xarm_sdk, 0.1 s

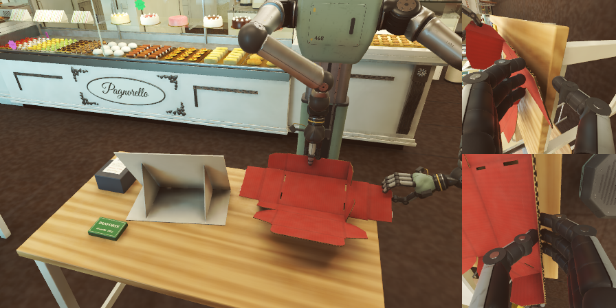R 433 -21 908, 21 -1 -98, -98 0 -21, 0, tips 0 -8 144, 23 7 146, 0 7 146, -23 7 146. L 475 270 843, 0 -89 -46, 1 46 -89, 35, tips 0 27 145, 23 -26 147, 0 -26 147, -23 -26 147. Base. Camera 1522 0 1642, -80 -25 -55, -28 96 -3
right.set_servo_cartesian([432.8, -20.8, 908.3, -167.8, -0.3, -90.3])
right.set_gripper_position(0)
right.move_thumb(0.0, -7.8, 144.3)
right.move_index(23.0, 6.8, 145.9)
right.move_middle(0.0, 6.6, 146.5)
right.move_ring(-23.0, 6.6, 146.1)
left.set_servo_cartesian([475.2, 270.2, 843.0, -117.6, 0.4, 179.7])
left.set_gripper_position(238)
left.move_thumb(0.0, 27.1, 144.7)
left.move_index(23.0, -25.8, 146.6)
left.move_middle(0.0, -25.8, 146.6)
left.move_ring(-23.0, -25.8, 146.6)
base.move(0.0, 0.0, 0.0)

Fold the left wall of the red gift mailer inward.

right.set_servo_cartesian([434.0, -21.9, 903.3, -172.8, -0.5, -90.3])
right.move_thumb(0.0, 18.1, 128.1)
right.move_index(23.0, -7.0, 139.1)
right.move_middle(0.0, -8.4, 139.5)
right.move_ring(-23.0, -7.5, 139.4)
left.set_servo_cartesian([475.3, 255.9, 843.1, -117.6, 0.4, 179.7])
left.set_gripper_position(241)
left.move_thumb(0.0, 27.3, 144.6)
left.move_index(23.0, -25.6, 146.5)
left.move_middle(0.0, -25.6, 146.5)
left.move_ring(-23.0, -25.6, 146.5)
base.move(0.1, 0.0, 0.0)
